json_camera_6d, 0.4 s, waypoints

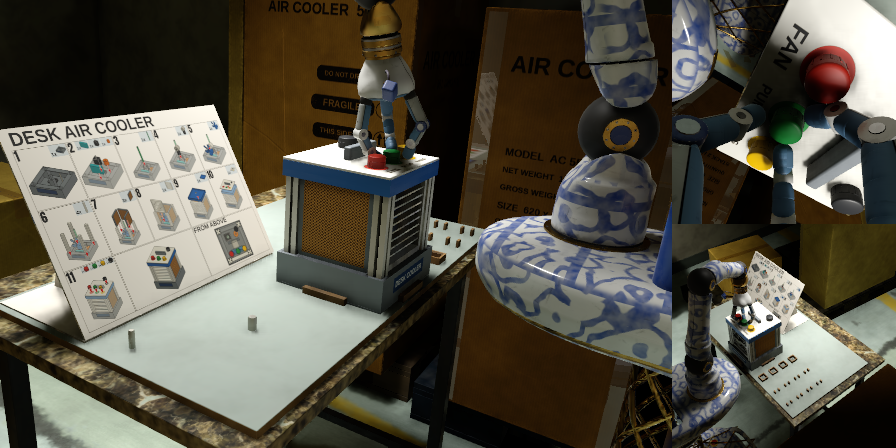R 91 -119 955, 14 90 41, -86 -10 50, 36, tips 0 -25 146, 22 14 146, -22 12 146. Base. Camera 437, 6 -95 -32
{"arm": {"position": [0.091, -0.119, 0.955], "rotation": [-0.496, 0.424, -0.758, -0.858, -0.102, 0.504], "gripper": 0.036, "thumb": [0.000, -0.025, 0.146], "index": [0.022, 0.014, 0.146], "middle": [-0.022, 0.012, 0.146]}, "base": [0.000, 0.000, 0.000]}

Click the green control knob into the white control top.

{"arm": {"position": [0.093, -0.138, 0.948], "rotation": [-0.496, 0.418, -0.761, -0.858, -0.104, 0.503], "gripper": 0.040, "thumb": [0.000, -0.028, 0.147], "index": [0.025, 0.015, 0.147], "middle": [-0.024, 0.013, 0.147]}, "base": [0.000, 0.000, 0.000]}
